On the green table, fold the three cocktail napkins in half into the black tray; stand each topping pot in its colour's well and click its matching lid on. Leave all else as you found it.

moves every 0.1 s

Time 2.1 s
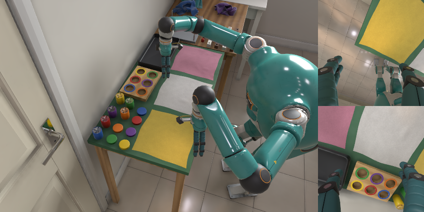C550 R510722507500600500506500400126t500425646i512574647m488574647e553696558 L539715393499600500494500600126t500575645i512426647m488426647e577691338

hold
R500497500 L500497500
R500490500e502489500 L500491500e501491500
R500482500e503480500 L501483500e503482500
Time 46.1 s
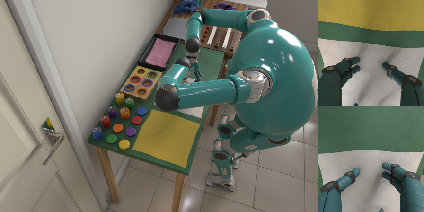C550 R543748505502600500594498467050t500466646i512533647m488533647e559695578 L529749468501600499406502533050t500534645i512467647m488467647e510668399

R500506501 L500505499
R500505500 L500505499
R500505500 Le500500501
R500506500 L500506499
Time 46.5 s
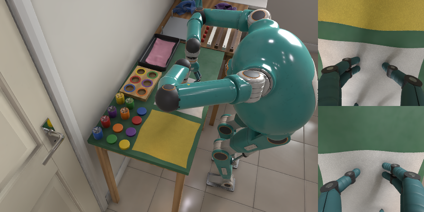C550 R543749505500600500594500467050t500467645i512533647m488533647e559696578 L529749468501600500405501533050t500534645i512467646m488467646e510668399

hold
hold
hold
R500505500500500499500t500499501 Lm500499501
R501505500500500500500 L500505499500500500500t500501501
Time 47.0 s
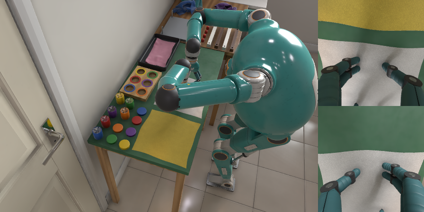C550 R543749505500600500594500467050t500466645i512533646m488533647e559696578 L529749468501600500405501533050t500534645i512467646m488467646e510668399

Rt500498501
hold
L500506499500500500500
Ri500500501 Lm500498501
Li500499501
Rt500504500i500496500m500496500 Lt500496501i500503501m500503501
Rt500505500i500495500m500495500 Lt500495500i500504500m500505500
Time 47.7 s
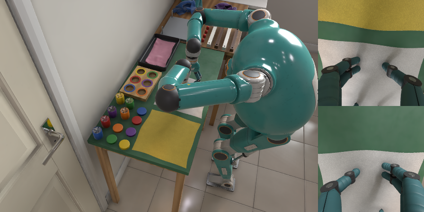C550 R543749505500600500594500467049t500466646i512532646m488532647e559696578 L529749468500600500405500533049t500534646i512468647m488468647e510667399

Li500505500
Rt500501500m500495500 Lt500494500m500505500
Ri500495500m500495500 Li500505500m500501500
Ri500499500m500495500 L499506500
Rt500501500m500495500 Li500501500
R499506501500500500500t500501500m500494500 Lt500493499i500501500m500501500
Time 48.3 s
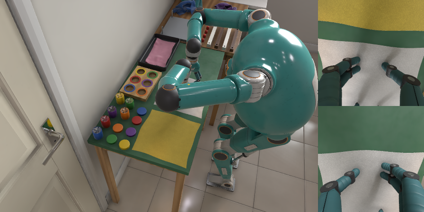C550 R543749505500600500595500467048t500465646i512531647m488528647e559696578 L529749468500600500405500533049t500533646i512467647m488468647e510667399

Rm500499500 Li500501500m500501500
Rt500514497i500490498m500489497 L500506499t500486496i500510498m500510498
Rt500527492i500480495m500480494 Lt500475491i500520495m500520495
Rt500535486i500473491m500473490 Lt500467485i500528491m500528491
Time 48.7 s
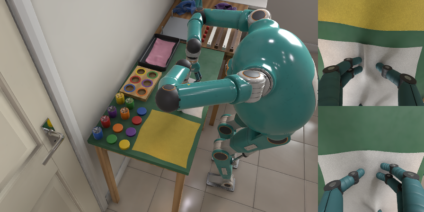C550 R544749505500600500595500467019t500483641i512525645m488515643e560696578 L529749467501600500405501533019t500514640i512476644m488479644e510668399

R497504501t500527488i500471491m500479492 Lt500475488i500527492m500526492
Rt500516493i500479494m500484495 Lt500485494i500519495m500517495
Rt500509498i500487497m500489498 Lt500491498i500512497m500512497
Rt500509498i500489497m500489497 Lt500489496i500513496m500513496
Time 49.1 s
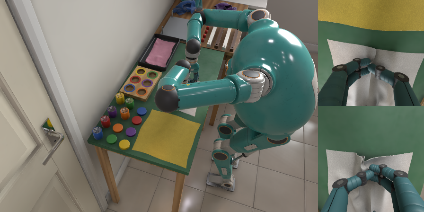C550 R543750505500600500594500467000t500498636i512504640m488502640e560696578 L529750468500600500405500533000t500502637i512491642m488492642e510668399

Rt500511496i500488497m500488496 Lt500487495i500515495m500515495
Rt500513494i500487495m500486494 Lt500486493i500516494m500516494
Rt500515492i500485494m500485493 Lt500485492i500517493m500517493
Rt500516491i500485493m500484492 Lt500484491i500518492m500517492
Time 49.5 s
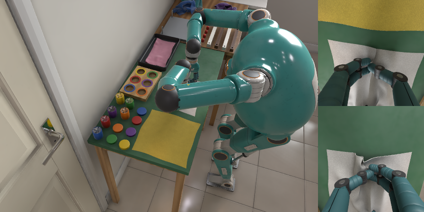C550 R543750505500600500595500467000t500499639i512503642m488500642e559696578 L529750468500600500406500533000t500502638i512492643m488492644e510668399

Rt500516490i500485493 Lm500518492
Rt500517490i500485493m500484492 Lt500483490m500518491
Ri500489495 Li500518491
Rm500483491
Rt500490507i500508506m500505504 Lt500483490i500519491m500518491
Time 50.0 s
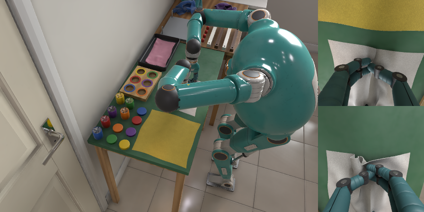C550 R543750505500600500595500467000t500500639i512498641m488499643e560696578 L529749468500600500406500533000t500501639i512492644m488493644e510668399

Rt500492507i500505506m500502504
Rt500494505i500503504
Rt500498504i500501503m500500502 Lt500482489
Rt500499503 Lm500519490
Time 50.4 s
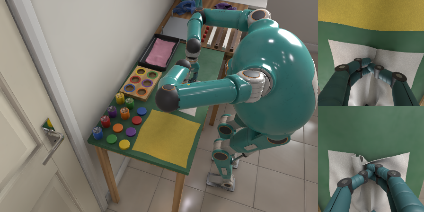C550 R543749505499600500594501467000t500498643i512498645m488500646e560696578 L529749468500600500406500533000t500501639i512492644m488493644e510668399

Rt500500502
R500501500500500500500t500503499i500498499m500496498 L500500500
R500501500t500514492i500488494m500486493
Rt500524483i500480487m500477486 Li500520490
Rt500525482i500478486m500475485
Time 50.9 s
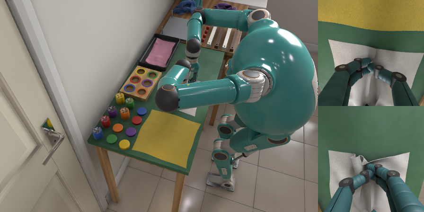C550 R543749505499600500594501467000t500501643i512497645m488499646e560696578 L529749468500600500406500533000t500501639i512492644m488493644e510668399

Rt500524482 L499501500
Rm500478486 Lt500482488
hold
hold
Ri500481488
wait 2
Rt500518487i500485491m500485490 Lt500485491i500517492m500516492
R500500500500500499500t500497498i500507500m500506499 Lt500502500i500502498m500501498
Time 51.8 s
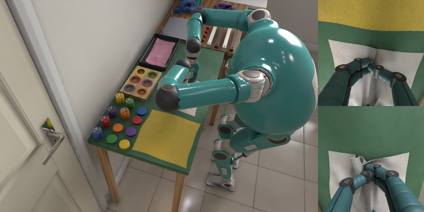C550 R543749505499600500594501467000t500502642i512495644m488495644e560696578 L529749468500600500405500533000t500501640i512492644m488494644e510668399

R500499500t500474504i500532504m500531503 L500502500500500501500t500524505i500483502m500481502
R499497500t500460505i500539504m500544503 Lt500534506i500474502m500473502
R499496500 Lt500531504i500472502m500472502
R500495500t500475501i500524500m500525500 L501502499t500521502i500474501m500475501
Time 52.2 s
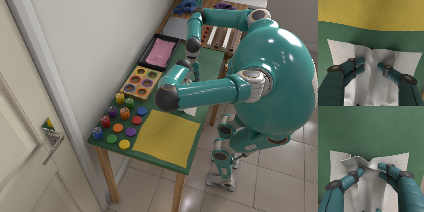C550 R543748505500600500594500467044t500469646i512528647m488532647e559695578 L528749468499600500405499533035t500527644i512475645m488474645e510668399

R500494500t500488499i500513499m500511499 Lt500514501i500480501m500481501
R500493500t500493499m500506499 Lt500507501i500484501m500485501
R500494500t500498500m500501500 Lt500503501i500487501
R500495500 Lt500495500i500501501m500501501
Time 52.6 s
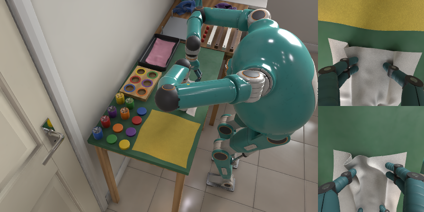C550 R543745505500600500594500467067t500457645i512541647m488542646e559693578 L528749468500600500405500532056t500536645i512463646m488463646e510668399

R500495500 Lt500485497i500513499m500513499
R500496500m500499500 Lt500476493i500521497m500521497
R499498500 Lt500480494i500520497
R498500500 Lt500492499m500511499
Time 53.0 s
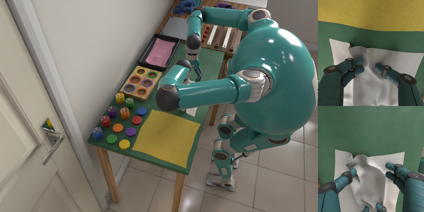C550 R543744505500600500594500467066t500458646i512541647m488541646e559693578 L529749467500600500405500532019t500515640i512477644m488480644e510668399

R497500501 Lt500521506i500488503m500486503
R497500501 Lt500522506i500481504
R497500501 Lt500517503i500479503m500481503
R497500501 Lt500512501i500482502m500485502
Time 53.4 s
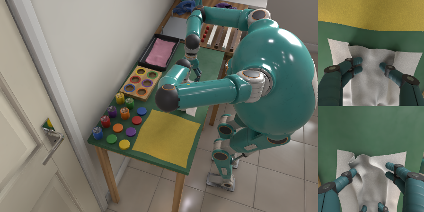C550 R541744506500600500594500467066t500458646i512541647m488541646e559692578 L528749468499600500405499533041t500529645i512471646m488472646e510667399

Lt500510501i500484502m500487501
Lt500504500i500486501m500488501
Li500487501m500490501
hold
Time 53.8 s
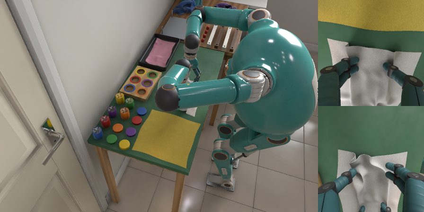C550 R541744506500600500594500467066t500458646i512541647m488541646e559692578 L528749468499600500405499533054t500536645i512464646m488464646e510667399

hold
Lt500501501i500490502m500494501
Rt500492500i500509500m500508500 Lt500512500i500479500m500483500
R500499500t500483500i500517500m500517500 L503502499t500524500i500468498m500472499
R500498501t500479500i500523500m500523500 L502501499t500536498i500457495m500462496
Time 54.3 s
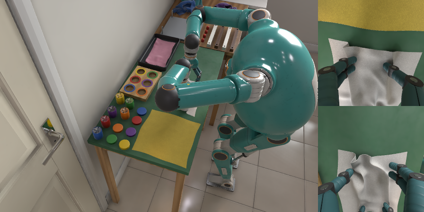C550 R541743506500600500594500467089t500446646i512553647m488553647e559692578 L529749468500600500405500533074t500541646i512451647m488448647e510667399

R499497501500500499500t500476500i500521500m500522500 L501500499t500549493i500448489m500458492
R499497501t500485500i500514500 L499499500t500532495i500476496m500476496
R500497501500500499500i500510500m500509500 L500497500t500507501i500499503m500497502
R500497501500500499500t500495499i500505500 L500496500i500511507m500508505
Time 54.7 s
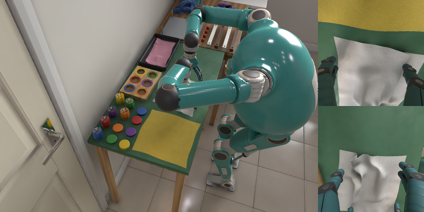C550 R541742506502600500594498467126t500428646i512573647m488573647e559691579 L528748468500600500405500533126t500579643i512417643m488419644e510667399

R500497502t500497500 L500496500t500494503i500511505
R500497502500500499500t500498500 L500496500
R499497502499500499500 L500496500m500502501
R499497502499500499500 L500496500
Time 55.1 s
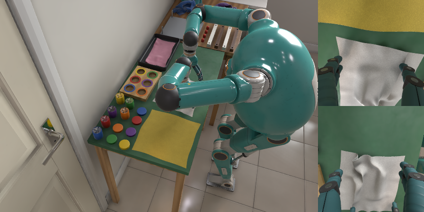C550 R541740507503600499594497467126t500425646i512574647m488574647e559691579 L528746468500600500405499533126t500575645i512426647m488425646e510666399

R500498502500500498500 L500497500
R500498502 L500497500
R500499501500500499500 L500497500
R500500502499500499500 L500497500
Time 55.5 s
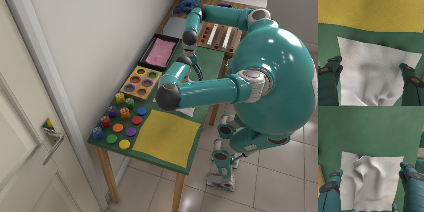C550 R541740508505600499594495467126t500425646i512574647m488574647e559690580 L528745468500600500405499533126t500575645i512426647m488426647e511665398

R499500502499500498500 L500497501
R499500502499500497500 L500497501
R500500502 L500497500
R500501502499500498500
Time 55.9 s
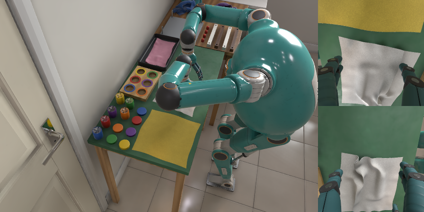C550 R541740509508600497594492468126t500425646i512574647m488574647e560691581 L528743468500600500405500533126t500575645i512426647m488426647e511665398

R500500502499500497500 L500498500
R499500502
R499501502500500498500
R500501502499500498500 L500499500500500501500
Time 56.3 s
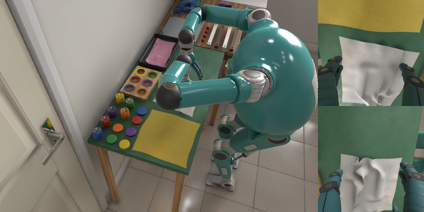C550 R541740510512599496594488468126t500425646i512574647m488574647e560691581 L528743468499600500405499533126t500575645i512426647m488426647e511664398

R500501502499500498500
R500501502499500498500 L500499500501500502500
R500502502500500498500
L501500499501500501500
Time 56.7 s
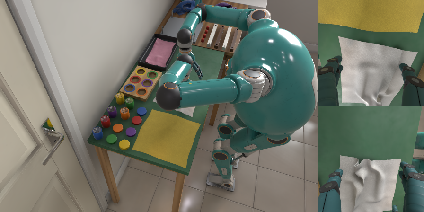C550 R541741511514599495593485468126t500425646i512574647m488574647e561692582 L528742468497600501406497533126t500575645i512426647m488426647e511664398

R500501501500500499500 L501500500500500501500
R500501502499500498500 L500500500500500502500
R499502502 L500500500
hold
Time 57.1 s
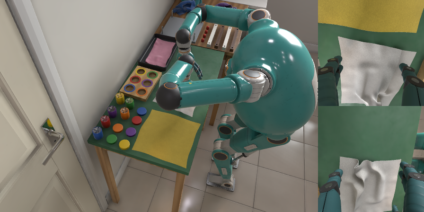C550 R540741511516599494593483468126t500425646i512574647m488574647e561692582 L528742468495600502406495533126t500575645i512426647m488426647e511664398

hold
hold
R501504500
R501509500
R500510500
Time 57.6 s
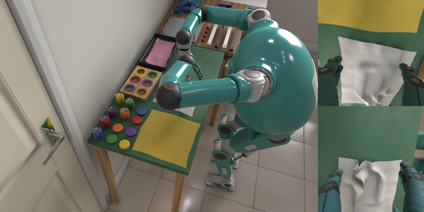C550 R541743511516598495593483468126t500425646i512574647m488574647e562693582 L528742468495600502406495533126t500575645i512426647m488426647e511664398

R499509500
R500509500
R501507500
R500505500
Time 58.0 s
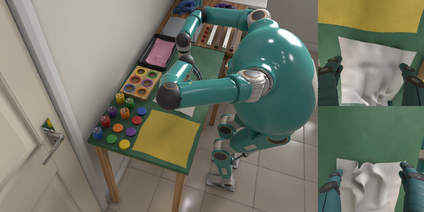C550 R541746511516599495593483468126t500424646i512574647m488574647e562695582 L529742468495600502406495533126t500575645i512426647m488426647e511664398

R500506500t500501500
hold
hold
Rt500501500
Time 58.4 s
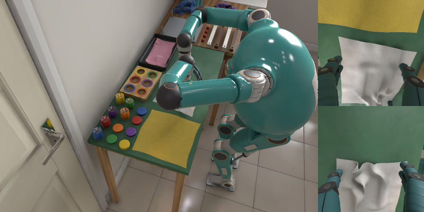C550 R541747511514599495593485467126t500424645i512574647m488574647e562695582 L529742468495600502406495533126t500575645i512426647m488426647e511664398

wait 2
R499504501
R497504501
R496504502499500497500
R496504502
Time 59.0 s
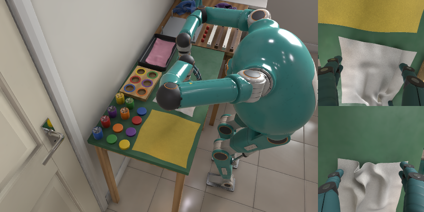C550 R540746511514599495593485467126t500427646i512574647m488574647e562695582 L529742468495600502406495533126t500575645i512426647m488426647e511664398

R495504502
R494505503
R494505503t500495499
R493505503t500492498
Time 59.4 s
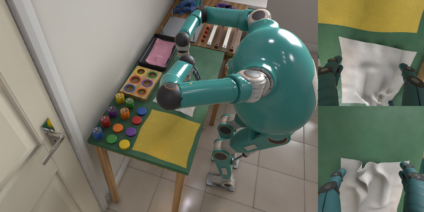C550 R538746512514599495593485467125t500432648i512574647m488574647e562695582 L529742468495600502406495533126t500575645i512426647m488426647e511664398

R493505503t500489497
R493506503t500486495
R494505503t500488495
R495505502t500488494
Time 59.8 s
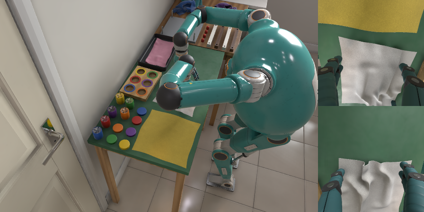C550 R536746512514599495593485468126t500428647i512574647m488574647e562694582 L529742468495600502406495533126t500575645i512426647m488426647e511664398

R496505502
Rt500491495
hold
hold
